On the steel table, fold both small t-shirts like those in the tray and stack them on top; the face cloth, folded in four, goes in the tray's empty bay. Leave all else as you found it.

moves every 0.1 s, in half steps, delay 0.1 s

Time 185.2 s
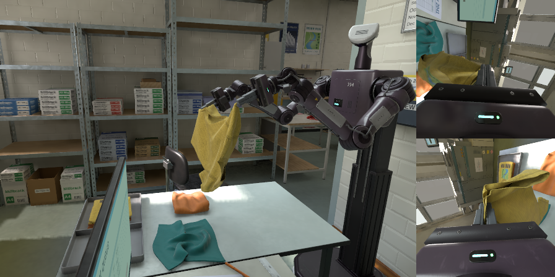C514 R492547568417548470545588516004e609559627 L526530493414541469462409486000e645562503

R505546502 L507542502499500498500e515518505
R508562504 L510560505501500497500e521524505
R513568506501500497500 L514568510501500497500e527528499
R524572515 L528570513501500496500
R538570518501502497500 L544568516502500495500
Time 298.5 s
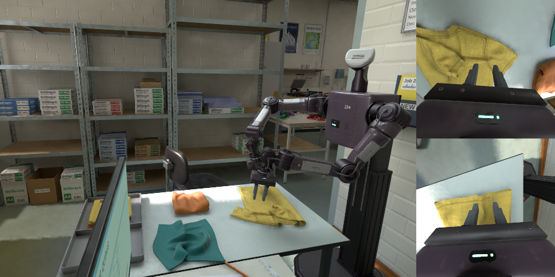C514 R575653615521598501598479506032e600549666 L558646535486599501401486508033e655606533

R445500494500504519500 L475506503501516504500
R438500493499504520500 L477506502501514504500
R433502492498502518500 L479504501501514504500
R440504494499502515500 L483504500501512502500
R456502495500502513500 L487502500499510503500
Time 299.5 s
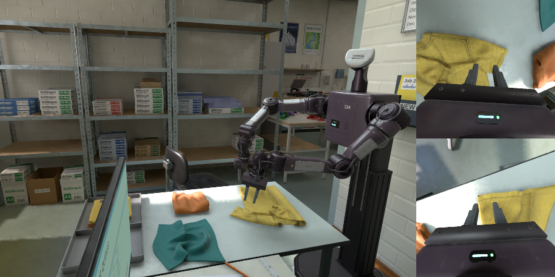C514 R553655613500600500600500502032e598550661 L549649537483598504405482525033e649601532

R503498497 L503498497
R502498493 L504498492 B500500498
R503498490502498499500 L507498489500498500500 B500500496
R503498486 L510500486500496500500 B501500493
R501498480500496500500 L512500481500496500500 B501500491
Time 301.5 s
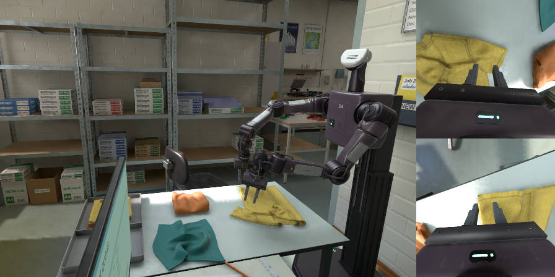C514 R553655613500600500600500502032e606553654 L550649536483598505405482525033e648611536

R499496456500490500500 L522498454500492500500 B501499478
R502498459500492500500 L523498458500492500500 B501500479
R501498461500492500500 L522498460500492500500 B501500480
R502498463500492500500 L520498461498492501500 B501500481
R502498465500494500500 L517500466498494501500 B501500483
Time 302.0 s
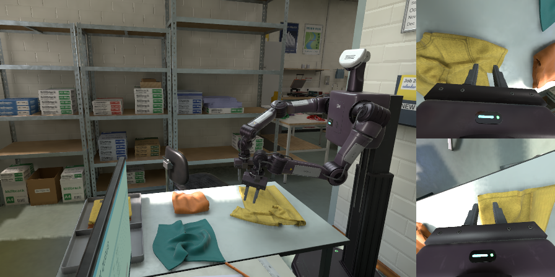C514 R553655614500600500600500502032e609553651 L549649537483598505405482525033e647613539

R502500470500494500500 L515498471500494500500 B501500484
R501500472 L516498473500494500500 B501499486
R502498476500496500500 L515498476500496500500 B501499488
R502498482501496502500 L511498479500496500500 B501500490
R502498487499496503500 L510498486500496500500 B501500492
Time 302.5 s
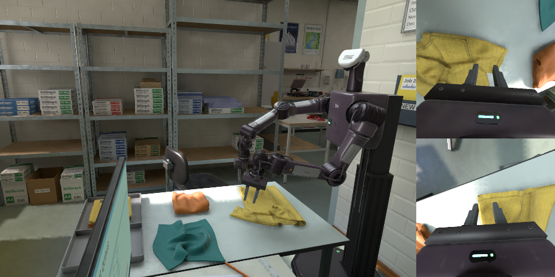C514 R553655613501600500600499502032e612555647 L549649537483598505405482525033e647614541

R502498489 L507498489 B500500494
R504498494500498500500 L504498494 B500500496
R504498499 L504498499
hold
L503498501
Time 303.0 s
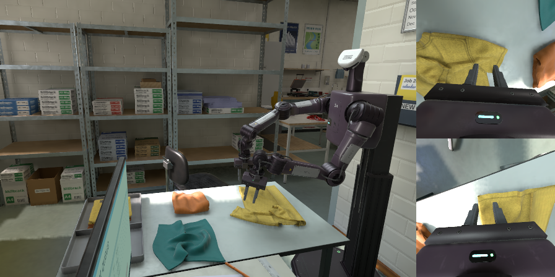C514 R552655614500600500600500502032e613555647 L549649537483598505405482526033e646615542

hold
hold
R503498501 L497500503
R501500502 L491502503499502498500
R499504503 L481506505498506494500
R499506503 L470510506497508492500
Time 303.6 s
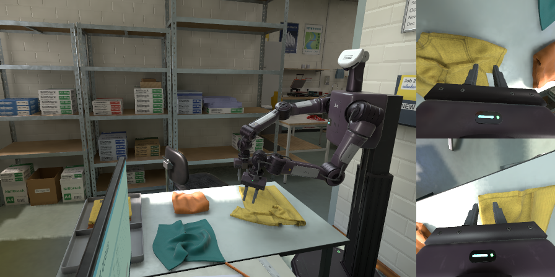C514 R552655614500600500600500502032e613556646 L548649537483599505405483526033e645614541

R497508503 L463516509497508492500
R497512503 L461520510497510491500
R499514503 L467520508496510489500
R499514503 L472522506495510491500
R503516503 L480524503495510493500
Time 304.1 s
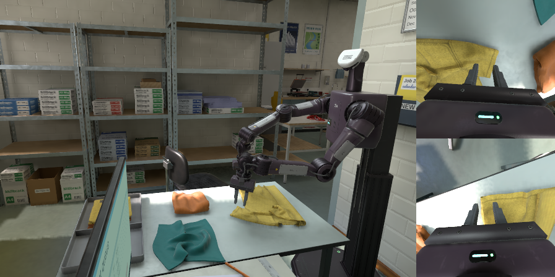C514 R550658614500600500600500502032e614559641 L538655539493600503407493535033e632607538

R505516502 L485526501498508494500
R506518504 L490528502498506494500
R508520504 L492530501499504496500
R508520504 L496526501
R507516502 L501522502
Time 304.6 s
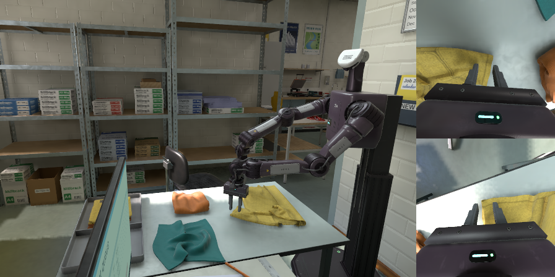C514 R550665614500600500600500502032e617565634 L533664539500600500409500542033e623600535

R507510502498500501500e508514487 L503516503500500500500
R508506504e502504499 L503510503
R508504504e500502500 L503504503
R508502504e502504499
Re501506497
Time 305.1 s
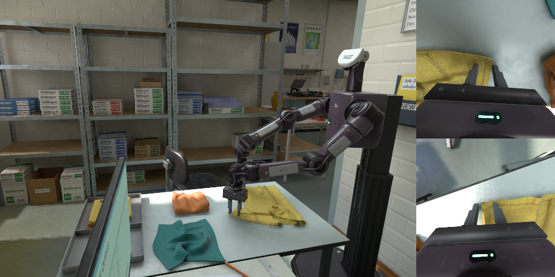C514 R549667614500600500600500502032e617566633 L533668540500600500409500542033e622599535

L503502501
hold
hold
R508502504500500500497 L503500501500500500497
hold
hold
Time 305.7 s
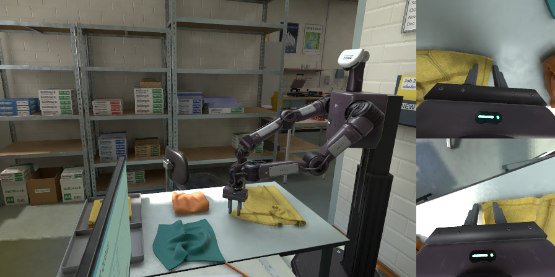C514 R549667614500600500600500502032e617567632 L533668540500600500409500542033e622599535

hold
L504502501500500500497
R508502504500500500497
L503500501500500500497
R505500502501500502497
